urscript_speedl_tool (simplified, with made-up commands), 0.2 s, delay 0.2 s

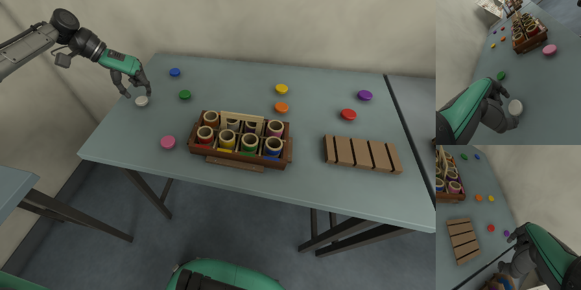R 418 240 267, 15 99 6, -36 0 93, 30, tips 15 16 124, 15 78 126, 7 44 74, -10 40 66, -21 39 59. L -268 389 484, 0 100 -1, -100 0 -9, 30, tips 15 -16 124, 15 -78 125, 7 -43 74, -10 -40 66, -21 -39 59. Base. Camera 429, -4 81 58, 100 5 0

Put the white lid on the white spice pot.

right: speedl(in_tool([0.000, 0.000, 0.000, 0.00, 0.00, 0.00]), a=5)
right: rq_move(175)
right: set_thumb([0.000, 0.000, 0.000])
right: set_index([0.000, 0.000, 0.000])
right: set_middle([0.000, 0.000, 0.000])
right: set_ring([0.000, 0.000, 0.000])
right: set_little([0.000, 0.000, 0.000])
left: speedl(in_tool([0.004, -0.004, 0.028, 0.00, 0.00, 0.00]), a=5)
left: rq_move(174)
left: set_thumb([0.000, 0.000, 0.000])
left: set_index([0.000, 0.000, 0.000])
left: set_middle([0.000, 0.000, 0.000])
left: set_ring([0.000, 0.000, 0.000])
left: set_little([0.000, 0.000, 0.000])
set_base([0.000, 0.000, 0.00])
